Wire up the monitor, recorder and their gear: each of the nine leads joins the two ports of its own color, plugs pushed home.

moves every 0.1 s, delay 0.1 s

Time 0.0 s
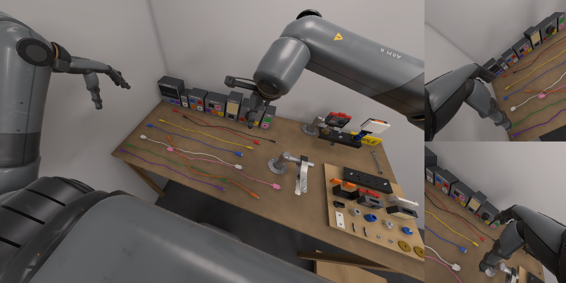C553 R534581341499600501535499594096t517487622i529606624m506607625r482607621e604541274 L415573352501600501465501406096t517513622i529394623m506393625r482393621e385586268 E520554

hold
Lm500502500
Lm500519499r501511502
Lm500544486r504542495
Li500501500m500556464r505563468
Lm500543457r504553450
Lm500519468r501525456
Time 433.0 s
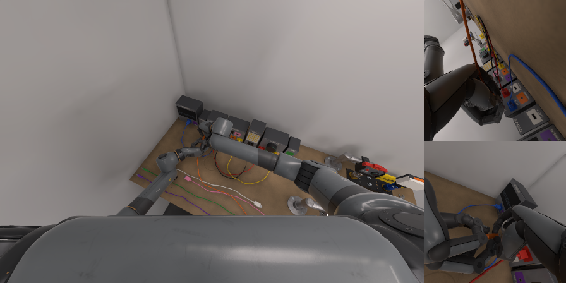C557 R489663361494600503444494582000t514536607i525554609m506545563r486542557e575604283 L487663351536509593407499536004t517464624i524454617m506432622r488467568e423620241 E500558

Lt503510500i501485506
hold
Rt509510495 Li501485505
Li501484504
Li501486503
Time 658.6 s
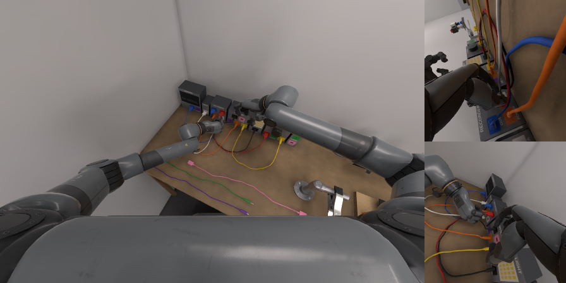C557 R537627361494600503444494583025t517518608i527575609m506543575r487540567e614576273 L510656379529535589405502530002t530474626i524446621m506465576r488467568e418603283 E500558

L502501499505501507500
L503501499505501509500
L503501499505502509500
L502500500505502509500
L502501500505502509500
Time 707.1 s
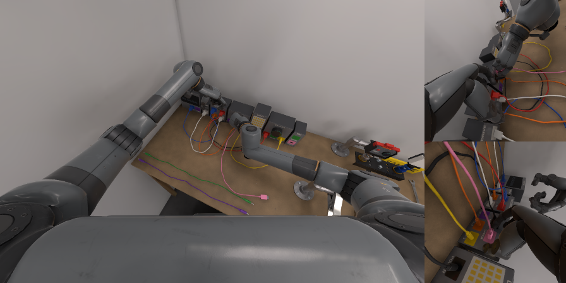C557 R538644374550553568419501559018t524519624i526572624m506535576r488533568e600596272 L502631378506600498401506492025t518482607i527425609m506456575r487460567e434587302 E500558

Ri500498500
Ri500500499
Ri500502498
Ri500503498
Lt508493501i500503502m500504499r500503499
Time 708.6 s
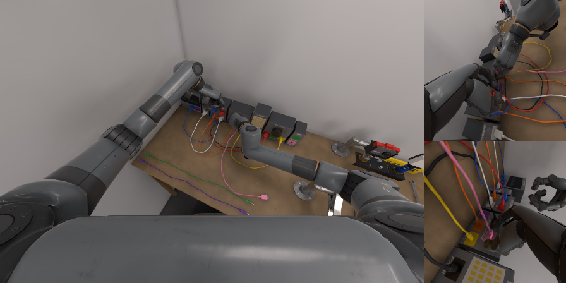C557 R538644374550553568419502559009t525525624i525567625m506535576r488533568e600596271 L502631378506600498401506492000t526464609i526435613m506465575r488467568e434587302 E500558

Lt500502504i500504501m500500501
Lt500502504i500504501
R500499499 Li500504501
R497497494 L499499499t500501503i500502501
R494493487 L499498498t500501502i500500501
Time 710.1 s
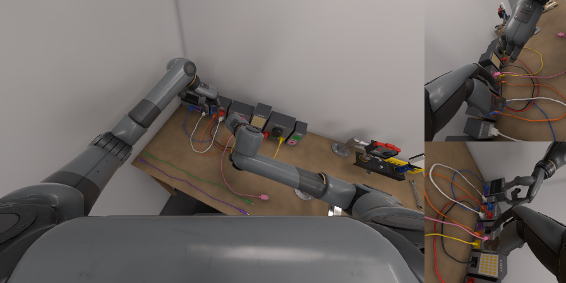C557 R528627347541580543440488579009t525525624i525567625m506535576r488533568e600601262 L498623370506600498401506492006t525473623i525437620m506465577r488467568e425591298 E500558

R498509485490516520500 L495490489
R498510486490516520500 L495490490i500498502e489499496
R498511487490516520500 L496492491i500497502
R499512488490515519500 L497494493i500497501
R500510489492513516500 L498496495i500496501
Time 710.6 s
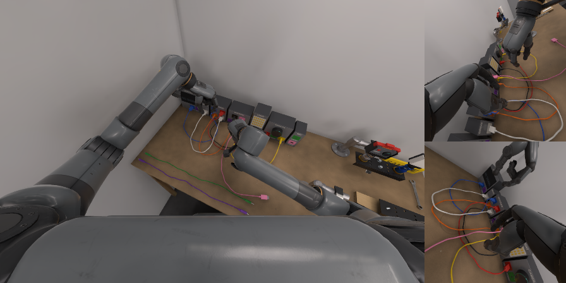C557 R525633338514598516472488595009t525525624i525567625m506535576r488533568e594609252 L495617364506600498401506491010t525476624i525433623m506465577r488467568e420591295 E500558

R499508491494510512500 L499497497i500497501
R499505495496505507500 L500498498
R500502498498502503500 L500499499
hold
R500500500
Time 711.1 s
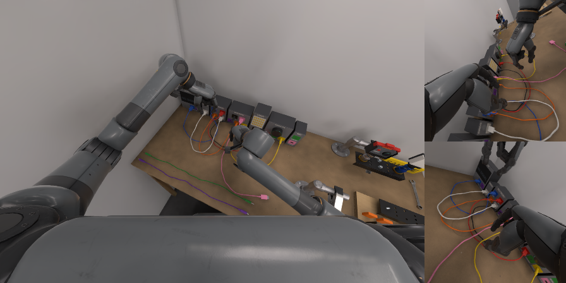C557 R525637334496600505489494599009t525525624i525567625m506535576r488533568e592612245 L494616362506600498401506492013t525476624i526428624m506465577r488467568e418591295 E500558

hold
hold
B500500495
B500500482
B501500463
R502500500 L502500500 B501500447
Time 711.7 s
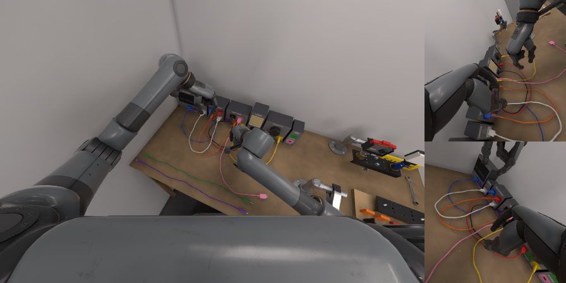C557 R525637334497600505489494599009t525525624i525567625m506535576r488533568e592612246 L495616362506600498401506492013t525476624i526429624m506465577r488467568e418591293 E500558

L503500500 B501500439
B501500441
L501499499 B501500450
B501500465
L497500500 B501500484
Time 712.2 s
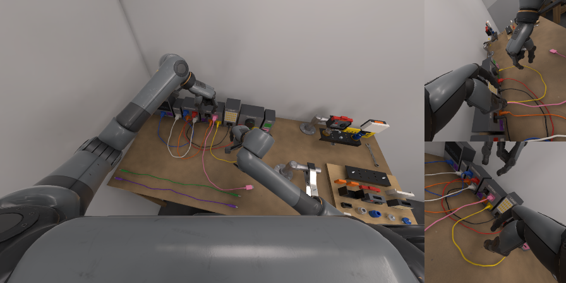C557 R525637334496600505489494599009t525525624i525567625m506535576r488533568e591612246 L495615362506600498401505492013t525476624i526429624m506465577r488467568e417591293 E500558

R498500500 L497500500 B503500507
B508500527
R498500501 L497500501 B512501543
B514501546
R498501502 B511500536
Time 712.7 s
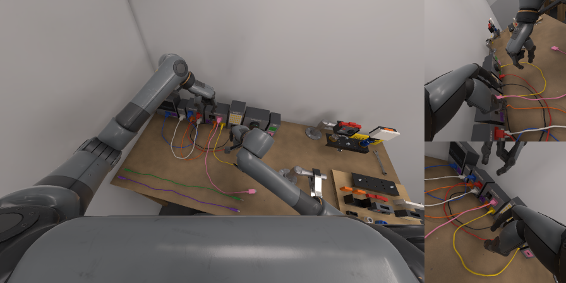C557 R524637334496600505489494599009t525525624i525567625m506535576r488533568e592612242 L494615363506600498400505492013t525476624i526429624m506465577r488467568e420591296 E500558

B506500515
R502499497 L503498497 B502500494
R503498496 B502500474
R503499498 L504499498 B505500458
B507500446
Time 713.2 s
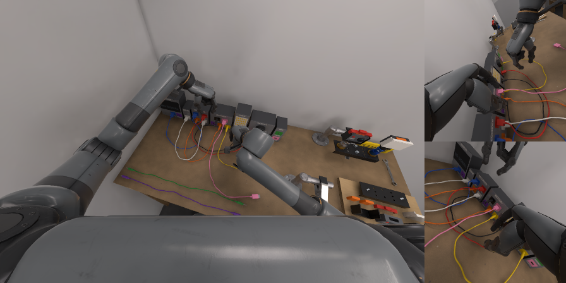C557 R525637334497600506489494599009t525525624i525567625m506535576r488533568e591612247 L494615363506600498401506492013t525476624i526429624m506465577r488467568e417591294 E500558

R501501503 L501502503 B509500437
B510500433
B510499432
B508500436
R501500499 B507500445
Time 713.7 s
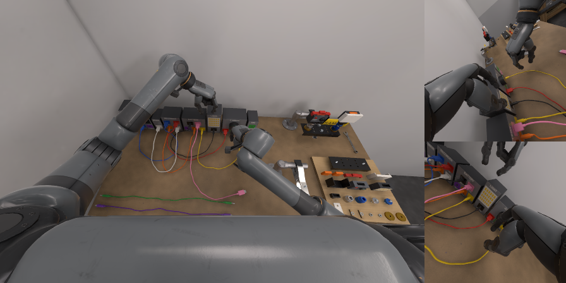C557 R525637334497600505489494599009t525525624i525567625m506535576r488533568e591612246 L495616362506600498401506492013t525476624i526429624m506465577r488467568e417591292 E500558

B506500458
R498500500 B504500473
L498500500 B502500489
R498499499 L497500499
hold
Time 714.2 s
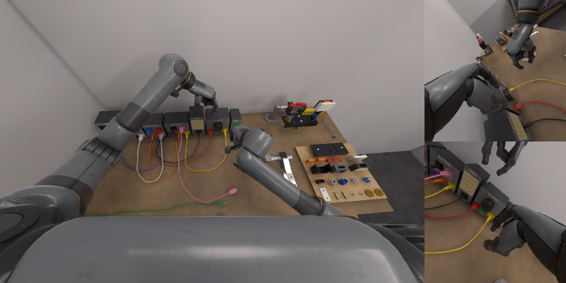C557 R525637334497600505489494599009t525525624i525567625m506535576r488533568e591612244 L495616362506600498400505492013t525476624i526429624m506465577r488467568e418591294 E500558

hold
hold
L501500501
hold
hold
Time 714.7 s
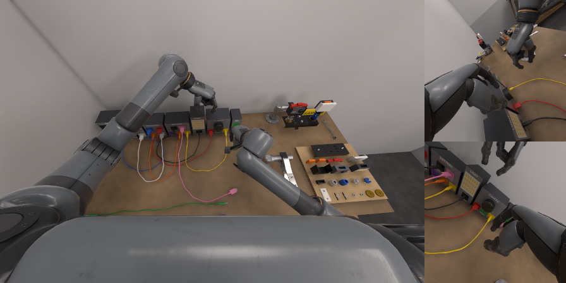C557 R525637334497600505489494599009t525525624i525567625m506535576r488533568e592612245 L494616362506600498401506492013t525476624i526429624m506465577r488467568e418591294 E500558

hold
R500501493t494485498i502517494m500509499r499507499
R500503483t493487490i502512485
R501507469500499500500t494492484i501507485
R501510456500498500500t497499486i500496490
R501511448t499505492i500492497
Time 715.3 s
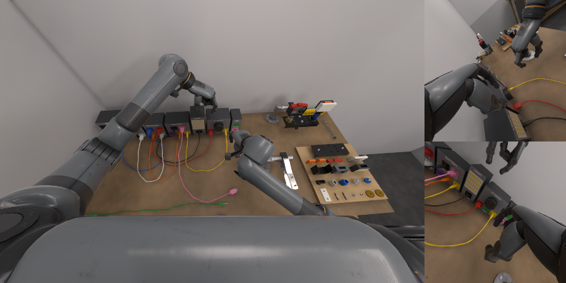C558 R525638326497600505488494599029t519515615i527577612m506543575r487540567e593611238 L494616362506600498401506492013t525476624i526429624m506465577r488467568e418591294 E500558

R500512444500498499500t499507498i499496500e513483453
R500514444t500505500i500496500e513478455
R500517448499498500500t500503500
R500524459t500502500
R500531470t500499499i500498499m500500499
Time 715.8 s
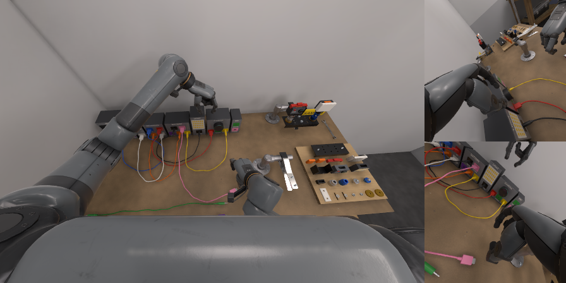C557 R525646297498600506485494599019t517521608i526570609m506544575r487540567e600601213 L494616362506600498401506492013t525476624i526429624m506465577r488467568e418591295 E500558

R500533483t500506498i499492497m500500497r500500498
R500531493t500500499i500498500m500500499r500500499e498500498
R501520499t501506499i500495499m500500498r500500498
R501509500t500498501i501505502m500500502r500500501
R500502500
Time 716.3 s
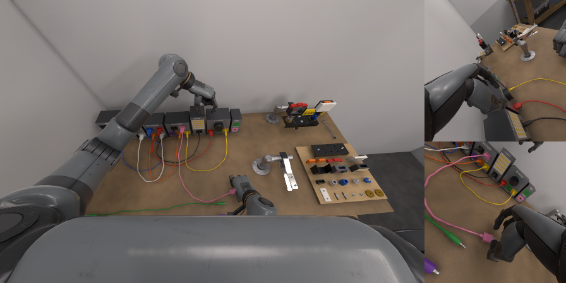C557 R525661288498600505484495599014t518525607i526565608m506544574r487540565e599598206 L494616362506600498401506492013t525476624i526429624m506465577r488467568e418591295 E500558

hold
hold
R500500501
R500501501
R500505501500499499500
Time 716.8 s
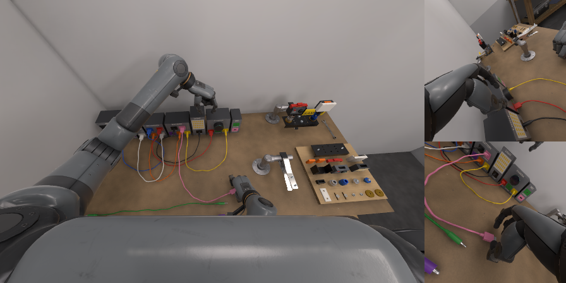C557 R525662288497600505484495599017t517523607i526570609m506544575r487540566e599598206 L494616362506600498401506492013t525476624i526429624m506465577r488467568e418591295 E500558

R501509501
R501511500500499500500
R500511500
R500507500
hold
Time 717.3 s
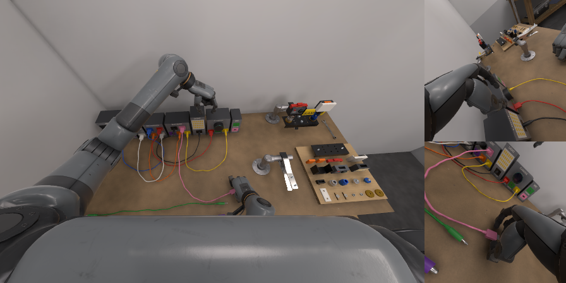C557 R525667289498600505483495598017t517523607i526570609m506544575r487540566e599599207 L494616362506600498401506492013t525476624i526429624m506465577r488467568e418591295 E500558

hold
hold
R500503500
R500505500
R500500500
hold
